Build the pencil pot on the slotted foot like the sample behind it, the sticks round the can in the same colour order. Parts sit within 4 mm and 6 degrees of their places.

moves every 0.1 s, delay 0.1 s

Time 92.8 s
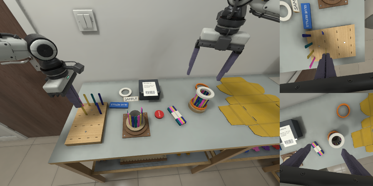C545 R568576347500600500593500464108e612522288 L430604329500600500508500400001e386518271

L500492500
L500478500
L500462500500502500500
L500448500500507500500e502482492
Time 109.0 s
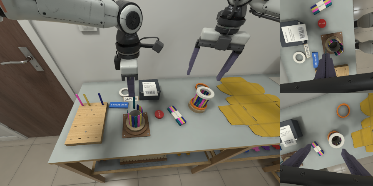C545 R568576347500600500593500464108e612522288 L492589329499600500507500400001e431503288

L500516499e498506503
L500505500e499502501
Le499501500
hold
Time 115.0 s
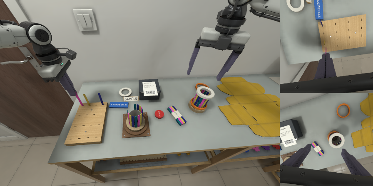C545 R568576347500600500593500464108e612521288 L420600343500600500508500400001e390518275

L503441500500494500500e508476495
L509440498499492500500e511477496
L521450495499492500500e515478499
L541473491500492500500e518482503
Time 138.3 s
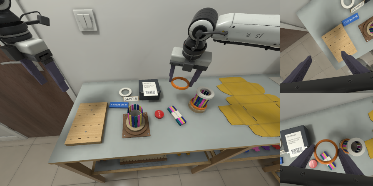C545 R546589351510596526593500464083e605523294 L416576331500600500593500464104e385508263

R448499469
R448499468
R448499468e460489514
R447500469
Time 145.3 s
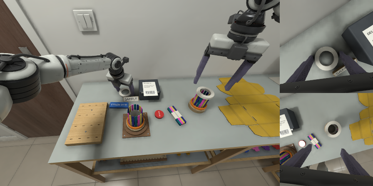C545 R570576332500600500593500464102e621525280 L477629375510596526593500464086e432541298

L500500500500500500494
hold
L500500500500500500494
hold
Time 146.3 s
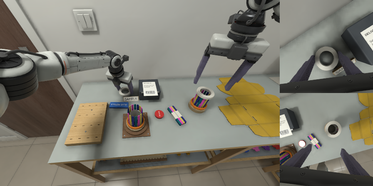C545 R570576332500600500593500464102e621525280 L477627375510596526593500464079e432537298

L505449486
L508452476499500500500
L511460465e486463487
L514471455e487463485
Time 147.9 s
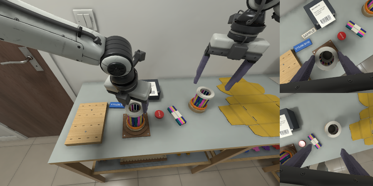C545 R570576332500600500593500464102e621525280 L495596320510596525593500464079e424499283

hold
L500501501
L501503501
L501504501
L500504500
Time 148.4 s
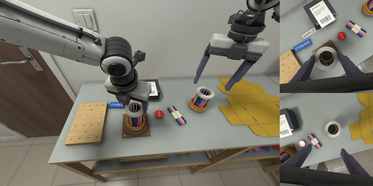C545 R570576332500600500593500464102e621525280 L495597320510596525593500464079e424499283

L500504500
L500504500
L500504500
L499505500
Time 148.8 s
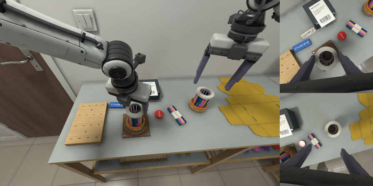C545 R570576332500600500593500464102e621525280 L496598320510596526593500464079e424500284

L499505500
L500504500
L500503500
hold
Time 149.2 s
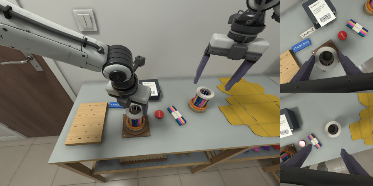C545 R570576332500600500593500464102e621525280 L495600320510596526593500464079e425501285

hold
L500500500
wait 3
L500500500500500500519
hold
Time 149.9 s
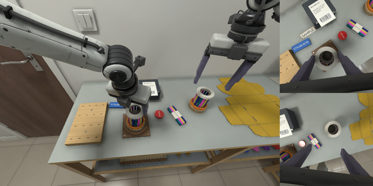C545 R570576332500600500593500464102e621525280 L495600321510596526593500464079e425501285

hold
hold
hold
hold
L500495500
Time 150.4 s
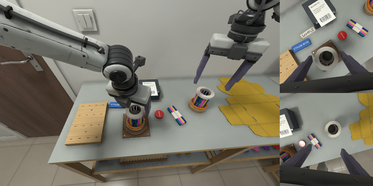C545 R570576332500600500593500464102e621525280 L495600321510596526593500464098e425501285

L500481500
L495467499
L484457498
L469457497e466486476
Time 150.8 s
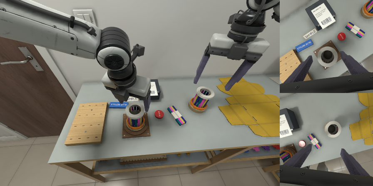C545 R570576332500600500593500464102e621525280 L493590320510596526593500464098e422498282

L455468495e457491472
L452481494e456500473
L461489495e466504479
L475494498e480503486
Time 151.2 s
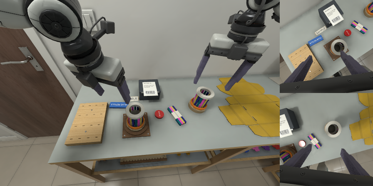C545 R570576332500600500593500464102e621525280 L475577318511596526593499464098e404495271

L489498499
L498500500
hold
hold
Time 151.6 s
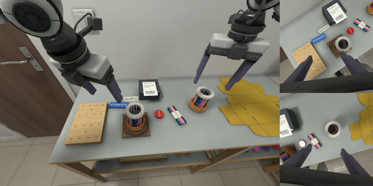C545 R570576332500600500593500464102e621525280 L470576318510596526593500464098e398495267

hold
hold
hold
hold
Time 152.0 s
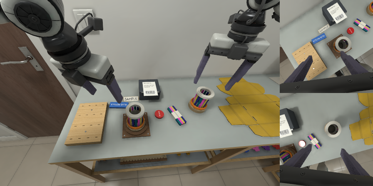C545 R570576332500600500593500464102e621525280 L471576318510596526593500464098e398495267

hold
hold
hold
hold
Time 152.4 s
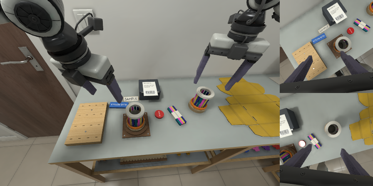C545 R570576332500600500593500464102e621525280 L471576318510596526593500464098e399495267

done
